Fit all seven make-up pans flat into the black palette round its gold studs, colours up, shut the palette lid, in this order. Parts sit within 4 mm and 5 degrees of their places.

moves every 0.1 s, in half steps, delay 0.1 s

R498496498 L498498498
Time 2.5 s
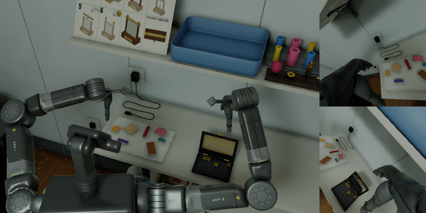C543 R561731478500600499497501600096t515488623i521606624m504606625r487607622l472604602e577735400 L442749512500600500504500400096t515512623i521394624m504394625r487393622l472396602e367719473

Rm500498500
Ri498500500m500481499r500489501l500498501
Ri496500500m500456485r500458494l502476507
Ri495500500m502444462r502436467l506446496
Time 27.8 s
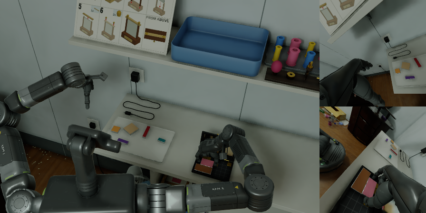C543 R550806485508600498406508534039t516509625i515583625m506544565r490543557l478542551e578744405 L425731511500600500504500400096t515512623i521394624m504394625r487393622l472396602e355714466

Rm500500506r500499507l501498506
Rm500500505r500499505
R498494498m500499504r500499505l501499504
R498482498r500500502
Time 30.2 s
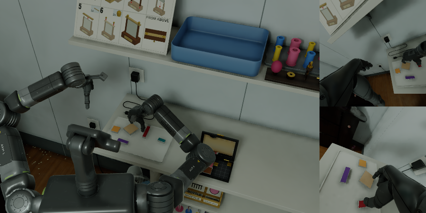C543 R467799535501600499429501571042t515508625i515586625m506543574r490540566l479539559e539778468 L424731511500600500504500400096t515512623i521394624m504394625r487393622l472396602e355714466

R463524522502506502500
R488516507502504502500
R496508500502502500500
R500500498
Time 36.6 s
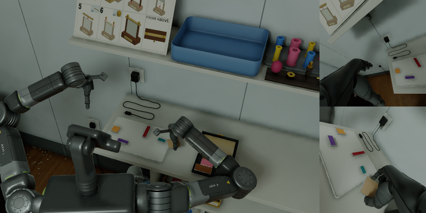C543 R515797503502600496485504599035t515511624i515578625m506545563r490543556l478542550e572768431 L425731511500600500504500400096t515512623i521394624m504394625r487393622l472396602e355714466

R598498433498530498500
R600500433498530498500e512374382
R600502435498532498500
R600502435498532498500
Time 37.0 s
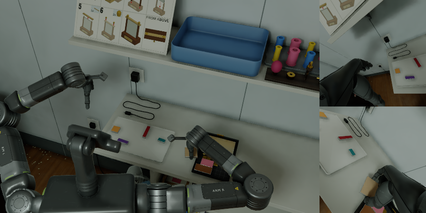C543 R534797491502600494505506600035t515511624i515578625m506545563r490543556l478542550e578747408 L425731511500600500504500400096t515512623i521394624m504394625r487393622l472396602e355714466

R600504435498530498500
R595508437498528498500
R587514442498528498500
R567518453498522498500
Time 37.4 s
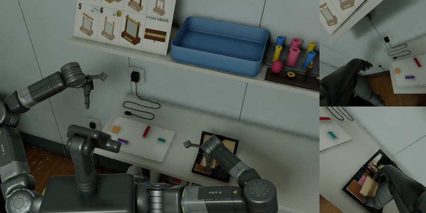C543 R553799479502600493525507596035t515511624i515578625m506545563r490543556l478542550e574728389 L425731511500600500504500400096t515512623i521394624m504394625r487393622l472396602e355714466

R544520468498514498500
R523516485498508498500
R508508494
hold
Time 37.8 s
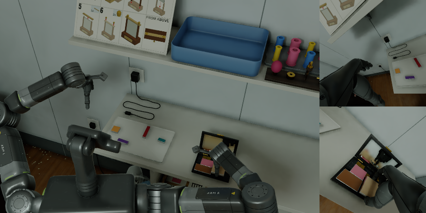C543 R561803473502600491535507594035t515511624i515578625m506545563r490543556l478542550e571723384 L425731511500600500504500400096t515512623i521394624m504394625r487393622l472396602e355714466

hold
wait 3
R496496500
hold
hold
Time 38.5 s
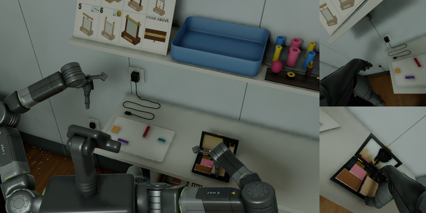C543 R561803473502600491535507593035t515511624i515578625m506545563r490543556l478542550e571723384 L425731511500600500504500400096t515512623i521394624m504394625r487393622l472396602e355714466

hold
R498498500
hold
hold
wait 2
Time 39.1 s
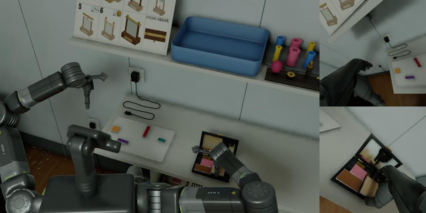C543 R561803474502600491535507594035t515511624i515578625m506545563r490543556l478542550e571723384 L425731511500600500504500400096t515512623i521394624m504394625r487393622l472396602e355714466

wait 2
R498500500500500498500
R500504500498500496500
R498510500
R498514500
R498512498
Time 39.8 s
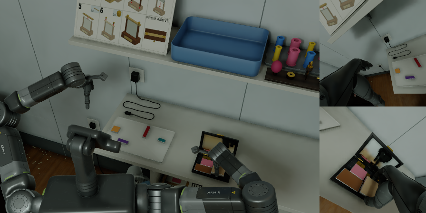C543 R561804474504599490535508593035t515511624i515578625m506545563r490543556l478542550e572724385 L425731511500600500504500400096t515512623i521394624m504394625r487393622l472396602e355714466

R498508498
hold
hold
hold
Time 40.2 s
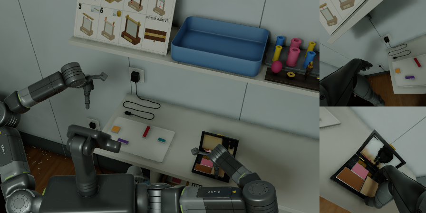C543 R561806474504599490535508593035t515511624i515578625m506545563r490543556l478542550e572725386 L425731511500600500504500400096t515512623i521394624m504394625r487393622l472396602e355714466

Rt500507500i501493499
Rt500502500i500498500
Rt500499500i500501500
Rt500499500i500502500
Rt500498500i500502500
Rt500498500i500502500
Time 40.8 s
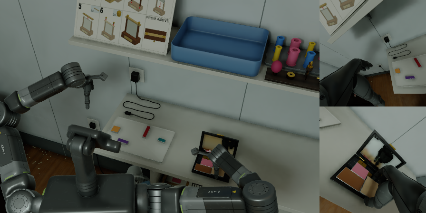C543 R561806474504599490535508593038t515509624i515579625m506545563r490543556l478542550e572725386 L425731511500600500504500400096t515512623i521394624m504394625r487393622l472396602e355714466

Rt500499500i500504500m500499504r500498504l500499503
Rt500501500m500500506r500499503
Rm500500507r500498507l501498506
Rm500500506r500500504l500499503
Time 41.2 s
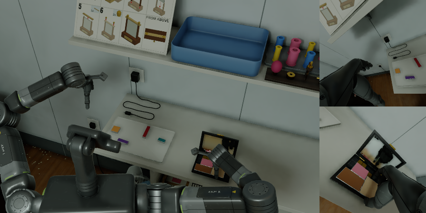C543 R561806474504599490535508593040t515509624i515583625m506544567r490542559l478541553e572725386 L425731511500600500504500400096t515512623i521394624m504394625r487393622l472396602e355714466

Rm500499505r500500504l501498504
Rr500500502l501499503
Rm500500502r500500502
Rl500500502
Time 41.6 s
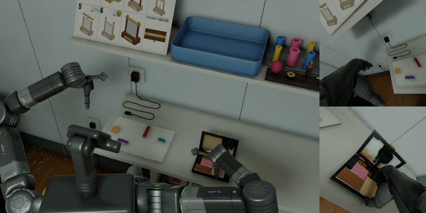C543 R561806474504599490535508593039t515509624i515583625m506543573r490541564l479539558e572725386 L425731511500600500504500400096t515512623i521394624m504394625r487393622l472396602e355714466

R498490498r500499501
R498476498r500499501
R488464503
R469460510502500498500r500499501
R443464521
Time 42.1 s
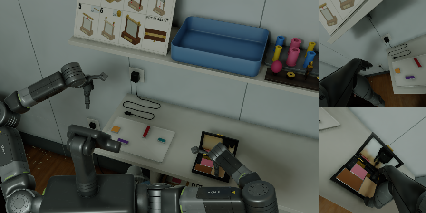C543 R561803474504599490535508593039t515509624i515583625m506544574r490541565l478539559e571724385 L425731511500600500504500400096t515512623i521394624m504394625r487393622l472396602e355714466

R418468532r500500501e525552553
R420476532500502498500e529560560
R451486519
hold
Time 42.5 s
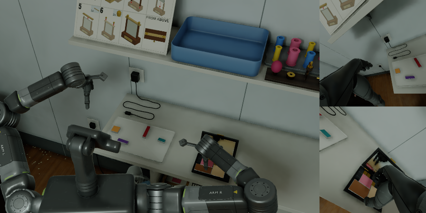C543 R548797479505599491535506593039t515509624i515583625m506544574r490540566l478539559e575731393 L425731511500600500504500400096t515512623i521394624m504394625r487393622l472396602e355714466

hold
hold
hold
Rt500498501i500504501
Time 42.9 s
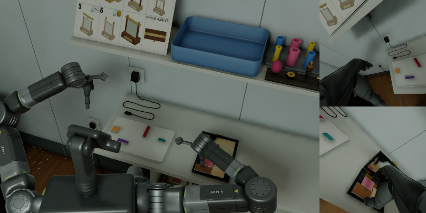C543 R546797480506599491536506593039t515509624i515583625m506544574r490540566l478539559e576733395 L425731511500600500504500400096t515512623i521394624m504394625r487393622l472396602e355714466

Rt500491501i500511501
Rt500484500i500517499
Rt500482498i500517497
Rt500487498
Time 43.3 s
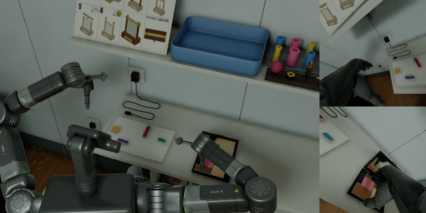C543 R546797480506599491536506593053t515501625i515594626m506544574r490540566l478539559e576733395 L425731511500600500504500400096t515512623i521394624m504394625r487393622l472396602e355714466

hold
Ri500502500
hold
hold
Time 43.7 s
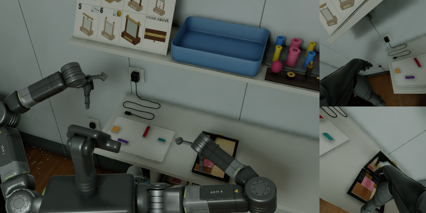C543 R546797480506599491536506593072t515488623i515606623m506544574r490540566l478539559e576733395 L425731511500600500504500400096t515512623i521394624m504394625r487393622l472396602e355714466

R486498503t500502501i500491502
R474498509t500508501i500488502
R455498516t500511501i500489501
R443500521t500513501i500489495
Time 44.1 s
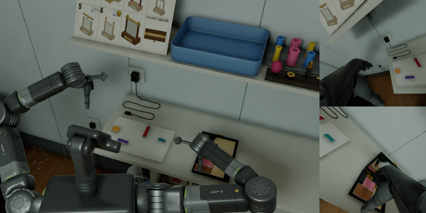C543 R544797481506599491536506593066t515490624i515598625m506544574r490540566l478539559e577735397 L425731511500600500504500400096t515512623i521394624m504394625r487393622l472396602e355714466

R431500526502500498500i500489489
R424502528502502498500t500505499i500488483
R418500532t500501497i501489486
R414500532500502498500t500505494i501489493
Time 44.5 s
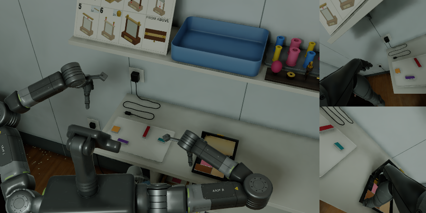C543 R532797486506599492536505593044t515503625i515582615m506544574r490540566l478539559e578752412 L425731511500600500504500400096t515512623i521394624m504394625r487393622l472396602e355714466

R412500533t501510486i502489498
R410502531500502496500t501511484e438572621
R410500531t501510487i501495500e438536611
R410500531502500496500t500509493i500497500e439510603
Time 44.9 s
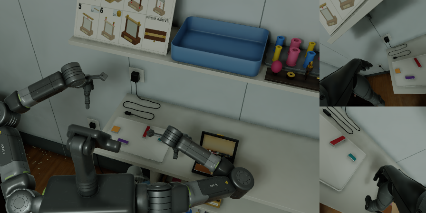C543 R516798492507599492537505593028t516513613i517569608m506544574r490540566l478539559e568773436 L425731511500600500504500400096t515512623i521394624m504394625r487393622l472396602e355714466

R412500533t501509498e439498593
R412502533502500498500t501505500e439480587
R412502533502502498500t500501500i500497499m500500499r500500498l501500499e438466583
R414502532t500500499i500499500m500500501r499500500l501500500e436464575
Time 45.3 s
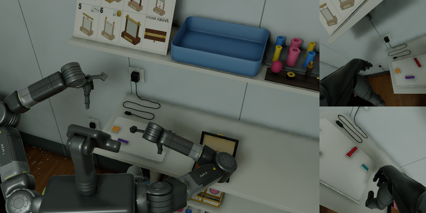C543 R499798499509599493538503593017t517523607i517566608m506544574r490540566l478539559e556773455 L425731511500600500504500400096t515512623i521394624m504394625r487393622l472396602e355714466

R412500531502502498500t500504499r499500500e430468570
R412500531t501504500m500500501r500500501l500500501e427474564
R412502531t501504500e423474560
R412502533500500498500t500501500i500498499m500500499e423466554
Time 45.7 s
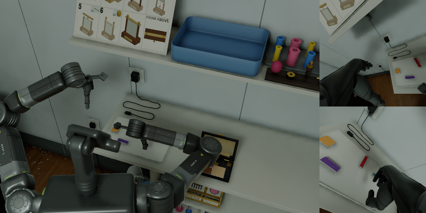C543 R483799506511599494539502592013t517526606i517565608m506543575r490540566l479539559e543766469 L425731511500600500504500400096t515512623i521394624m504394625r487393622l472396602e355714466

R414504534t500501500i500501500m499500500e423456548
R414504532502502498500t500501500e422450542
R420512528i500501500e424452536
R427514526e426456528
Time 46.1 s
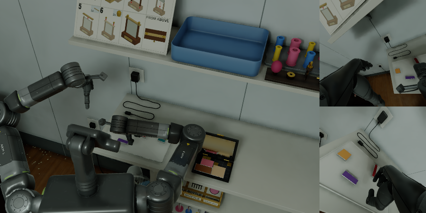C543 R467801513512599493539501592012t517528606i518566608m506543574r490540566l479539560e528759479 L424731511500600500504500400096t515512623i521394624m504394625r487393622l472396602e355714466

R439520523502500498500m501500500e437464521
R451522519e445474515
R469526510e466492508
R484524505e480504505
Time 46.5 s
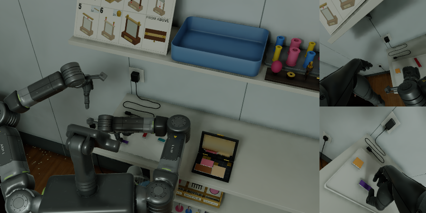C543 R454805518513599494540500592011t517528606i518566607m506543574r490540566l479539560e515751483 L424731511500600500504500400096t515512623i521394624m504394625r487393622l472396602e355714466

R494514500
hold
hold
hold
